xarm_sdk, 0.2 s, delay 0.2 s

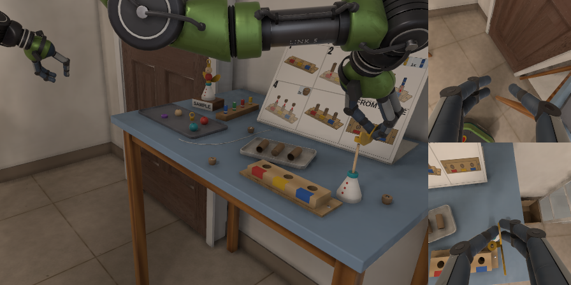R 466 -717 953, 44 -22 -87, -32 -94 7, 0, tips 0 -8 145, 12 7 146, -12 7 146. L 542 283 910, 57 11 -81, 51 -82 25, 30, tips 0 24 146, 12 -23 146, -12 -23 147. Base. Camera -231 -778 1185, 79 46 -39, 51 -86 2
right.set_servo_cartesian([466.2, -716.7, 952.8, 175.1, -29.0, -16.3])
right.set_gripper_position(0)
right.move_thumb(0.0, -8.4, 144.7)
right.move_index(11.5, 7.1, 146.3)
right.move_middle(-11.5, 7.2, 146.3)
left.set_servo_cartesian([542.3, 283.0, 909.6, 162.9, -31.6, 40.9])
left.set_gripper_position(199)
left.move_thumb(0.0, 23.9, 145.6)
left.move_index(11.5, -22.6, 146.3)
left.move_middle(-11.5, -22.9, 146.8)
base.move(0.0, 0.0, 0.0)

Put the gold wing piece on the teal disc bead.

right.set_servo_cartesian([476.0, -716.9, 942.3, 175.1, -29.1, -16.2])
right.move_thumb(0.0, -2.4, 142.7)
right.move_index(11.5, 0.6, 143.5)
right.move_middle(-11.5, 0.7, 143.5)
left.set_servo_cartesian([542.1, 282.9, 909.7, 162.8, -31.6, 40.9])
left.set_gripper_position(201)
left.move_thumb(0.0, 23.9, 145.5)
left.move_index(11.5, -22.9, 146.4)
left.move_middle(-11.5, -22.5, 146.2)
base.move(0.0, 0.1, 0.0)
